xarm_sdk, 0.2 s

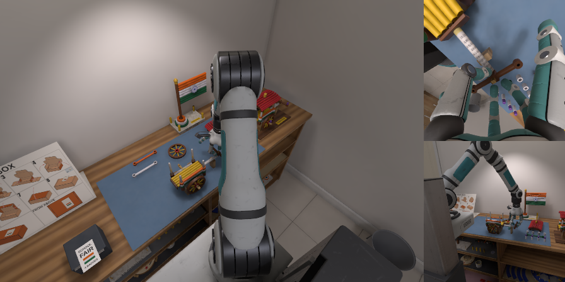R 471 -307 103, 0 1 -100, 1 -100 -1, 27, tips 0 -22 147, 103 -33 137, 13 17 146, -13 17 146, -102 -33 138. Base. Camera 3 134 888, 51 -43 -74, -65 -76 0
arm.set_servo_cartesian([471.0, -306.8, 102.9, -179.6, 0.0, 0.5])
arm.set_gripper_position(145)
arm.move_thumb(0.0, -21.6, 146.6)
arm.move_index(102.8, -33.3, 137.4)
arm.move_middle(13.0, 17.1, 146.5)
arm.move_ring(-12.8, 17.0, 146.4)
arm.move_little(-102.4, -33.4, 138.1)
base.move(0.0, 0.0, 0.0)

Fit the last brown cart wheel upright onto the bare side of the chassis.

arm.set_servo_cartesian([473.6, -305.3, 122.2, -179.4, 0.2, 0.5])
arm.set_gripper_position(148)
arm.move_thumb(0.0, -21.8, 146.6)
arm.move_index(111.7, -36.2, 130.4)
arm.move_middle(13.3, 16.8, 146.6)
arm.move_ring(-13.1, 17.2, 146.4)
arm.move_little(-110.7, -35.8, 131.2)
